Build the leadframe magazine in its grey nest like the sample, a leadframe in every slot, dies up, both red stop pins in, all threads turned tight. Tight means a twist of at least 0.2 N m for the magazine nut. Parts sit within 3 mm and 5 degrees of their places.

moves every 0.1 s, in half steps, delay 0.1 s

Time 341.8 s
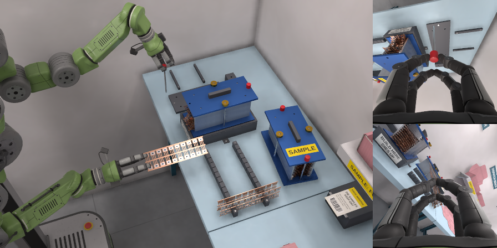C550 R453786453595496532511411456000t519497644i518508645m482507645r482497644e347770376 L475759547542591507484500599012t519512646i518484646m482494646r482504646e385737517

R426480588452500478500
R442476600461502477500
R456474606469502480500
R471476605477502482500
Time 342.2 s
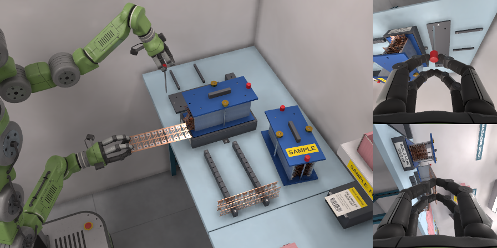C550 R439783471594492532497401486000t519497644i518508645m482507645r482497644e366773374 L475759547541591507484500599012t519512646i518484646m482494646r482504646e385737517

R482480595482500487500
R498486573489500492500
R511492551
R511496526
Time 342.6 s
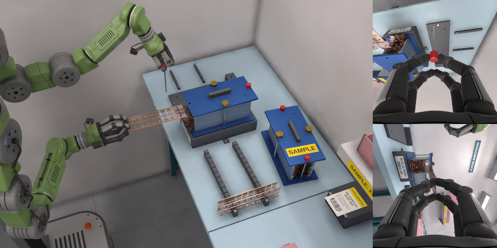C550 R437780489594489532489401497000t519497644i518508645m482507645r482497644e371777391 L475759548542591507484500599012t519512646i518484646m482494646r482504646e385737517

R504498507
hold
hold
hold
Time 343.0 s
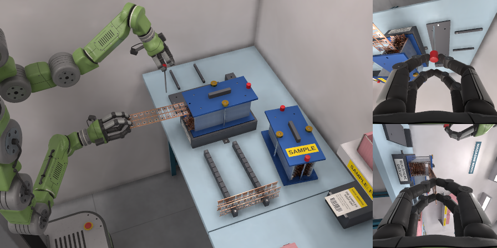C550 R438779492594489533489401497000t519497644i518508645m482507645r482497644e371778395 L475759547542591507484500599012t519512646i518484646m482494646r482504646e385737517

hold
R506508499
R512518498
R508514498
hold
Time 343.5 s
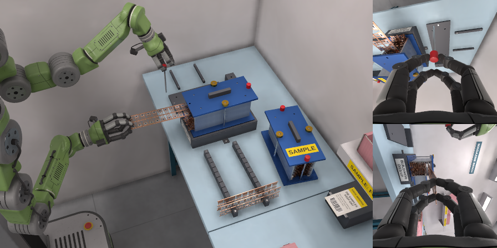C550 R440782491594489533489401497000t519497644i518508645m482507645r482497644e371778395 L475759547542591507484500599012t519512646i518484646m482494646r482504646e385737517

R499498498
hold
R500498500
R510496502t500525483i500461471m500460469r500535474
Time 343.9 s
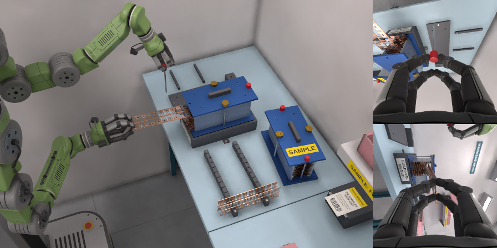C550 R440782491594489533489401497000t519497644i518508645m482507645r482497644e371778395 L475759547542591507484500599012t519512646i518484646m482494646r482504646e385737517

R522494507
R530496509
R536500513498500501500
R549508517497500506500
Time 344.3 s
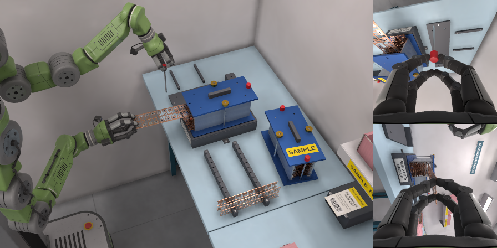C550 R444782493594489533489401497000t519497644i518508645m482507645r482497644e371778397 L475759547542591507484500599012t519512646i518484646m482494646r482504646e385737517

R564512523497500511500
R579512526497500511500
R590508530497500511500
R595504532497500508500
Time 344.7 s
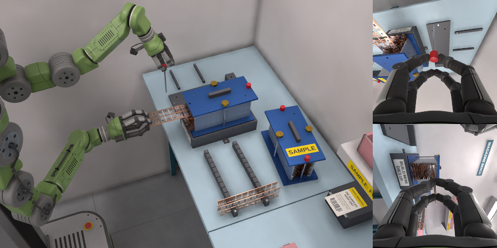C550 R457784498594495533495400499000t519497644i518508645m482507645r482496644e372778405 L475759547542591507484500599012t519512646i518484646m482494646r482504646e385737517

R595500532
R594500530
R592500529499500503500
R577500523
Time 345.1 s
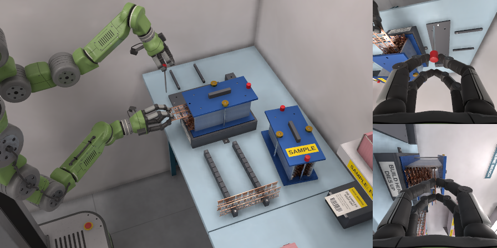C550 R477785505595498533497400500000t519497645i518507645m482507645r482496644e380777418 L475759548542591507484500599012t519512646i518484646m482494646r482504646e385737517

R557500518
R529500508
hold
R499498498
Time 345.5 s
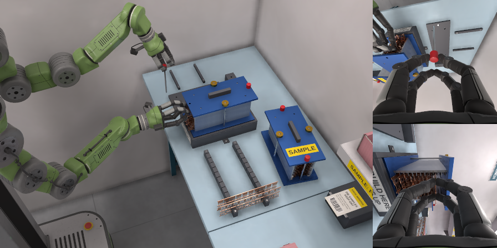C550 R490785509595499532498400501000t519497645i518507645m482507645r482496644e387774426 L475759548542591507484500599012t519512646i518484646m482494646r482504646e385737517

hold
Rt500520488i500469480m500468479r500528482
Rt500507496i500488494m500488494r500511495
R497500499t500499500i500500501m500500501r500500501
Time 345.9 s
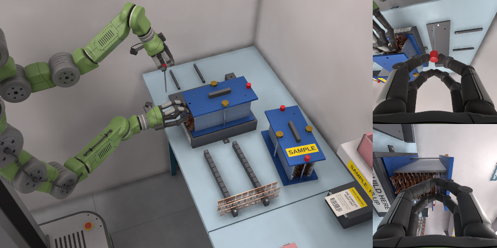C550 R490785509595499533499400501000t519497645i518508645m482507645r482496645e387774426 L475759547542591507484500599012t519512646i518484646m482494646r482504646e385737517

Rt500499500i500501500m500501500r500499500
Rt500499500i500502500m500501500r500499500
Rt500498499i500502499m500502499r500499499 Lt499487494i501519492
Rt500497499i500503499m500503499r500497499 Li501519492
Rt500497499m500503499 Li501519492
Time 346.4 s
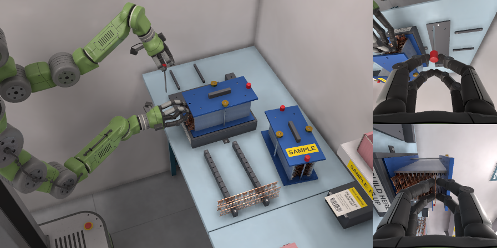C550 R490785509595499533499400501000t519494645i518510645m482510646r482493646e387774426 L475759548542591507484500599012t519512646i518484646m482494646r482504646e385737517

Rt500497500i500501500m500501500 Li501519492
Rt500497501i500499501r500497501 Li501519492
R495498496t500497501i500500501m500501501r500497501 Li501519492
R478498489t500498501
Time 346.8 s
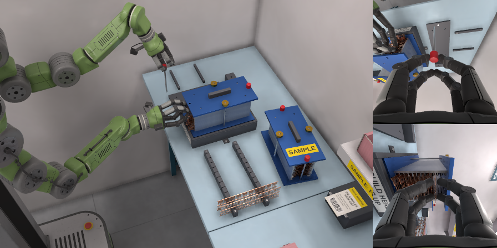C550 R490785509595499533499400501006t519490645i518512645m482512645r482491645e387774426 L475759548542591507484500599012t518512646i518484646m482494646r482504646e385737517

R460500480501500502500
R461504460513502502500t500498501i500501501r500498501
R474510437530504505500i500502501m500501501r500498501
R498518413546508505500t500498501r500498501
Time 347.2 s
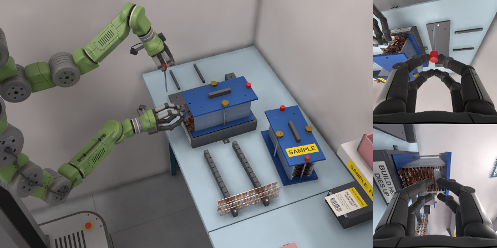C550 R484786503595499532501400495009t519488646i518512646m482512646r482488646e383776421 L475759548542591507484500599012t518512646i518484646m482494646r482504646e385737517

R518522400558510508500m500501501
R528524393563512508500
R528524393564512510500r500499500
R528524393564512510500
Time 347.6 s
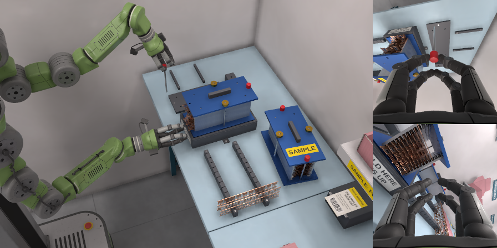C550 R488790483597494524505410456011t519487646i518514646m482514647r482487647e378778412 L475759547542591507484500599012t518512646i518484646m482494646r482504646e385737517

R528526393564512510500
R527524396563512508500
R527524396563512508500
R529524395563512508500
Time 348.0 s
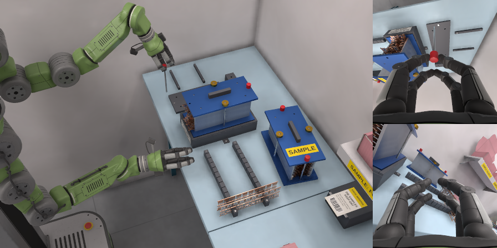C550 R494796461599493513506439421011t519486646i518514646m482514647r482486647e374779406 L475759547542591507484500599012t518512646i518484646m482494646r482504646e385737517

R530526394561512509500
R535530398554510508500
R539534401547510507500
R542536404539508506500
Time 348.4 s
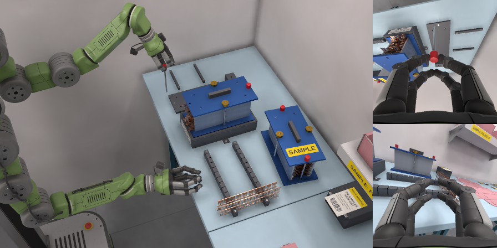C550 R501802439600496504503475403011t519486646i518514646m482514647r482486647e373779405 L475759547542591507484500599012t518512646i518484646m482494646r482504646e385737517

R541536411535506507500
R535530428527506504500
R524522447520506503500
R510512472
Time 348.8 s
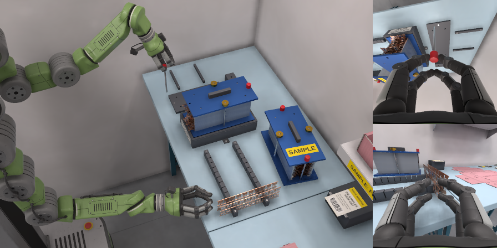C550 R510809423600499499499497400011t519486646i518514646m482514647r482486647e377779406 L475759547542591507484500599012t518512646i518484646m482494646r482504646e385737517

R502502490
hold
hold
hold
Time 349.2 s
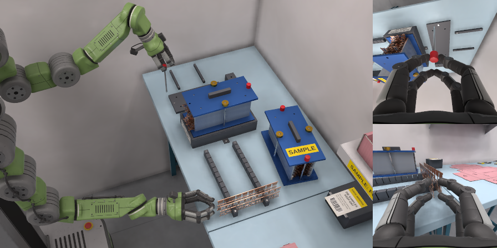C550 R511810420600500498498499400011t519486646i518514646m482514647r482486647e379779406 L475759547542591507484500599012t518512646i518484646m482494646r482504646e385737517

hold
R511500503503500501500
R523502509
R528500510
R523498509
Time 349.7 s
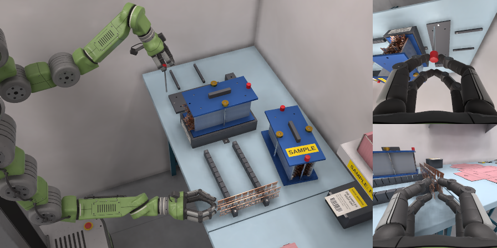C550 R513810421600500498498501400011t519486646i518514646m482514647r482486647e381779407 L475759547542591507484500599012t518512646i518484646m482494646r482504646e385737517

R513498504
hold
hold
R497496499
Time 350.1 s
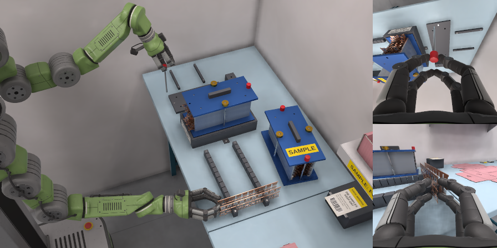C550 R516811422600500498498500400011t519486646i518514646m482514647r482486647e385778407 L475759547542591507484500599012t518512646i518484646m482494646r482504646e385737517

Rt500502500i500498500m500496500r500503500
Rt500505500i500496500m500494500r500505500
hold
R499498498t500505500i500495500m500499499r500505500
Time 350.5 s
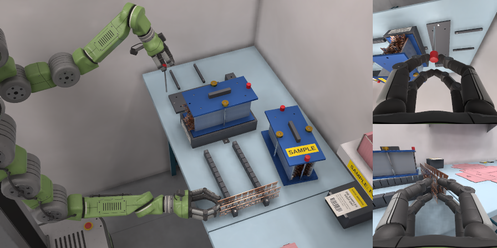C550 R516810422600500498498500400008t519488646i518512646m482512647r482488647e385778407 L475759547542591507484500599012t518512646i518484646m482494646r482504646e385737517

Rt500505500i500501500r500505500
Ri500501500m500500499r500505500
Rt500505497i500490496m500488496r500509496
Rt500516490i500472485m500471485r500524485
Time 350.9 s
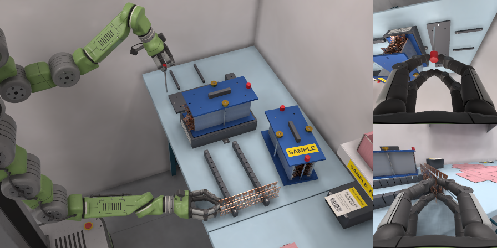C550 R516810422600500498498500400001t519494647i518511647m482511647r482493647e385778407 L475759547542591507484500599012t518512646i518484646m482494646r482504646e385737517

R499498498t500525482i500459472m500458471r500536472
Rt500527481i500459469m500457467r500538469
R496498497r500537470
hold
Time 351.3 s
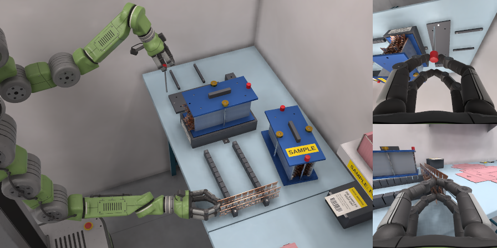C550 R517810422600500498498500400000t519497644i518508646m482508646r482496645e385778407 L475759547542591507484500599012t518512646i518484646m482494646r482504646e385737517

R496498497500500500500t500525483
R498498496499496498500 Li499519492
R495498496501492497500 Li499519492
R495496496502486499500 Li499519492
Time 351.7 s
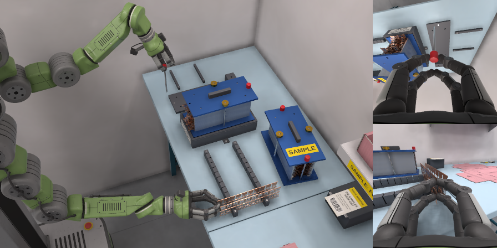C550 R517810422600500500500500400000t519497644i518508646m482507646r482496645e385778407 L475759547542591507484500599012t518512646i518484646m482494646r482504646e385737517

R493496495500480500500 Li499519492
R491498491499476498500 Li498519492
R491500491500476500500 Li498519492
R492500493500474500500 Li498519492
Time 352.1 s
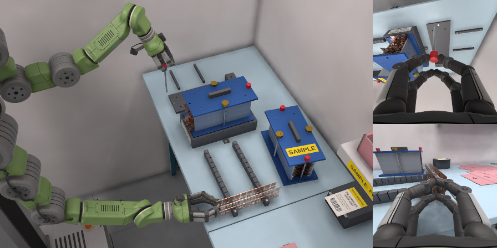C550 R516810421599500513513500401000t519497644i518507645m482507645r482496644e383779406 L475759547542591507484500599012t518512646i518484646m482494646r482504646e385737517

R493500495500480500500 Lt501487494i498519492
R495500498500486500500 Li498519492
R497482499 Li498519492
R497460499 Lt500487494i498519492
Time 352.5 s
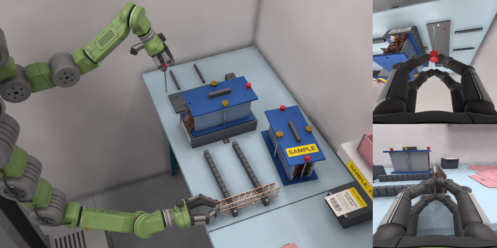C550 R515810421596500527527500404000t519496644i518507645m482507645r482496645e383778404 L475759547542591507484500599012t519512646i518484646m482494646r482504646e385737517

R495440498 Li498519492
R487430496502498499500 Li498519492
R457434491504494500500 Li498519492
R426446487509490500500 Li498519492
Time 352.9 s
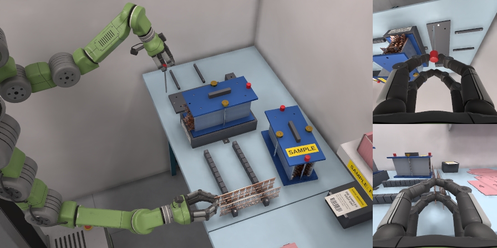C550 R513798420596500528528500404000t519496645i518507645m482506645r482496645e376779404 L475759547542591507484500599012t519512646i518484646m482494646r482504646e385737517

R416464499517492502500 Li498519492
R427474520528496506500 Li499519492
R435484536533496507500 Li499519492
R430488548541496510500 Li499519492
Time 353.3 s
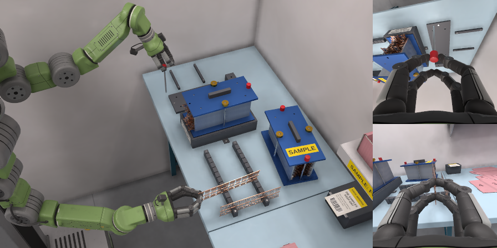C550 R499792420595500532532512406000t519496645i518507645m482506645r482496645e364778405 L475759547542591507484500599012t519512646i518484646m482494646r482504646e385737517

R419486556549498513500 Li499519492
R420486555549498513500r500537472e433470476 Li499519492
R429486546544498511500e447480471
R440488540536498508500e458492468
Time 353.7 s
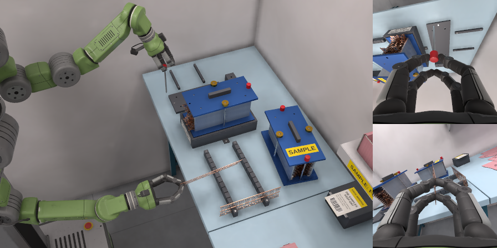C550 R483790431594499533531544415000t519496645i518507645m482506645r482496645e349773402 L475759547541591507484500599012t519512646i518484646m482494646r482504646e385737517

R450494533531498507500e470500464
R460492528525498505500
R466492525522500504500
R466492525522500504500
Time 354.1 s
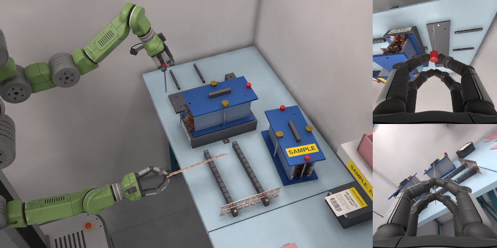C550 R473788438594497534528563427000t519496645i518507645m482506645r482496645e342772395 L475759547542591507484500599012t519512646i518484646m482494646r482504646e385737517

R466494525522500504500
R458492528525500505500
R441488542536498508500
R422488554548498514500
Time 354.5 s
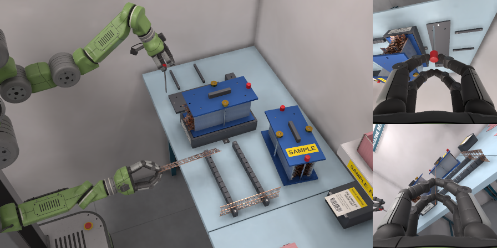C550 R465787444594495534526575439000t519496645i518507645m482506645r482496645e340769388 L475759547542591507484500599012t519512646i518484646m482494646r482504646e385737517

R414488560551498516500
R414488565551498516500
R424482576548498514500
R438478589544498511500
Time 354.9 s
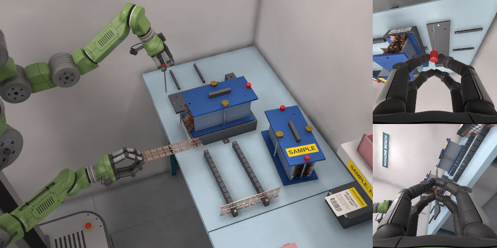C550 R449784456594495533516593468000t519496645i518506645m482506645r482496645e353765371 L475759547542591507484500599012t519512646i518484646m482494646r482504646e385737517

R451472600536500508500
R461470602531500507500
R474472597525498505500
R488478585517498502500i500462471r500538470
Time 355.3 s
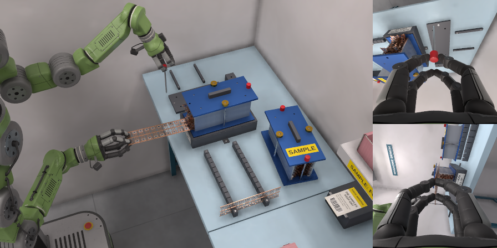C550 R437779477595493532508600497000t519496645i518506645m482506645r482495645e370772384 L475759547541591507484500599012t519512646i518484646m482494646r482504646e385737517

R503486566510500502500
R511492544
R510496520
hold
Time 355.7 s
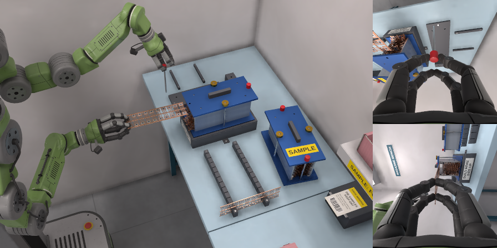C550 R438777489595492531507600503000t519496645i518506645m482506645r482495645e371774393 L475759548542591507484500599012t519512646i518484646m482494646r482504646e385737517

R499498498
hold
R500500500
R504510503
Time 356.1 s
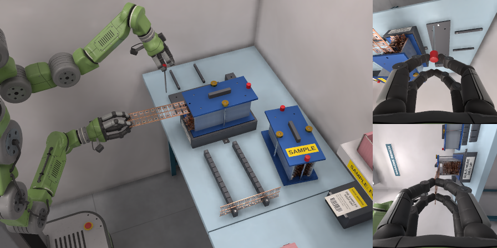C550 R438777490595493531507600503000t519496645i518506645m482506645r482495645e371774394 L475759547542591507484500599012t519512646i518484646m482494646r482504646e385737517

R509518504
R506514503
hold
hold
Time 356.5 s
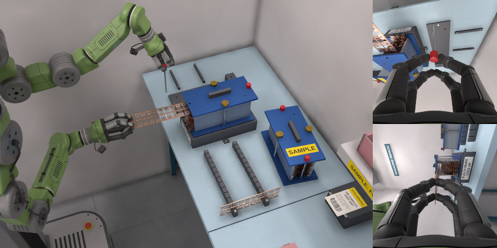C550 R440780491595493531507600503000t519496645i518506645m482506645r482495645e371774395 L475759548542591507484500599012t519512646i518484646m482494646r482504646e385737517

R499498498
R510496502
R522496507
R531498508
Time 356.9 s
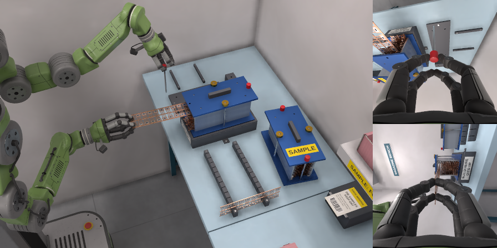C550 R442780492595493531507600503000t519496645i518506645m482506645r482495645e371775396 L475759547542591507484500599012t519512646i518484646m482494646r482504646e385737517

R537500510500498500500
R549504513497498504500
R562506515497498506500
R576506521497498506500
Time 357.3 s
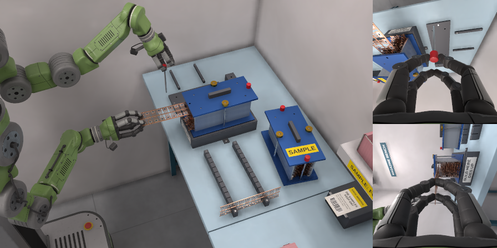C550 R451780494595494532505600502000t519496645i518506645m482506645r482495645e371775399 L475759547542591507484500599012t519512646i518484646m482494646r482504646e385737517

R586506527497498506500
R593504531
R593502531497498504500
R590500530
